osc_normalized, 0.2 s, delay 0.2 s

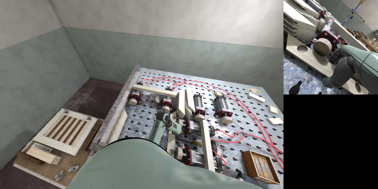R 310 -348 828, 0 1 -100, -51 -86 0, 65, tips 20 14 149, 31 98 150, 8 99 150, -13 48 80. Base. Head -15 50. Camera 105 -20 1655, 62 -17 -77, -26 -97 0

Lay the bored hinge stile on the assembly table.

[0.000, 0.000, 0.000, 0.000, 0.000, 0.000, 0.03, -0.003, 0.004, -0.001, 0.000, 0.000, 0.000, 0.000, -0.006, -0.006, 0.000, 0.000, 0.005, 0.000, 0.000, 0.000, 0.000, 0.000]
